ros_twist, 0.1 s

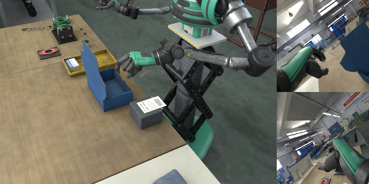R 373 -436 305, 99 -14 -5, -11 -91 40, 32, tips 15 15 124, 15 79 125, 6 43 75, -10 40 66, -21 40 60. L 525 249 283, 57 -21 -79, -74 27 -61, 34, tips 15 -23 124, 24 -71 125, 7 -71 125, -10 -40 66, -21 -40 60. Base. Camera 887 1051 893, -37 -69 -63, -88 47 0

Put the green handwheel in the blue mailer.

right_twist: {linear: {x: 0.000, y: 0.000, z: 0.000}, angular: {x: 0.00, y: 0.00, z: 0.00}}
right_gripper: {position: 0.032}
right_thumb: {thumb_x: 0.000, thumb_y: 0.000, thumb_z: 0.000}
right_index: {index_x: 0.000, index_y: 0.000, index_z: 0.000}
right_middle: {middle_x: 0.000, middle_y: 0.000, middle_z: 0.000}
right_ring: {ring_x: 0.000, ring_y: 0.000, ring_z: 0.000}
right_little: {little_x: 0.000, little_y: 0.000, little_z: 0.000}
left_twist: {linear: {x: 0.000, y: 0.000, z: 0.000}, angular: {x: 0.00, y: 0.00, z: 0.00}}
left_gripper: {position: 0.034}
left_thumb: {thumb_x: 0.000, thumb_y: 0.000, thumb_z: 0.000}
left_index: {index_x: 0.000, index_y: 0.000, index_z: 0.000}
left_middle: {middle_x: 0.000, middle_y: 0.000, middle_z: 0.000}
left_ring: {ring_x: 0.000, ring_y: 0.000, ring_z: 0.000}
left_little: {little_x: 0.000, little_y: 0.000, little_z: 0.000}
cmd_vel: {linear: {x: -0.004, y: -0.027}, angular: {z: -0.01}}
